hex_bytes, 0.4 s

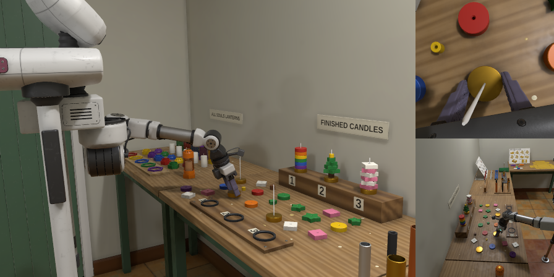R 85 456 1467, 35 93 13, 34 0 -94, 50. Base. Camera 483, -1 17 99, 100 3 0

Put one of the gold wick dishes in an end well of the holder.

6DE9CE4E6800800800989800800800
